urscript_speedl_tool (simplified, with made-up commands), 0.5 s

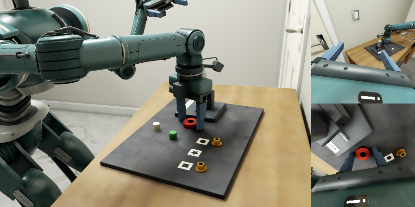R 73 353 712, 1 100 0, 64 -1 -77, 56. L 56 112 1181, 53 8 -84, -83 26 -50, 110. Base. Camera 380, -2 39 92, 100 6 0

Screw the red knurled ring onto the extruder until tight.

right: speedl(in_tool([0.000, 0.000, 0.001, 0.00, 0.00, 0.00]), a=5)
right: rq_move(173)
left: speedl(in_tool([0.000, 0.000, 0.000, 0.00, 0.00, 0.00]), a=5)
left: rq_move(0)
set_base([0.000, 0.000, 0.000])
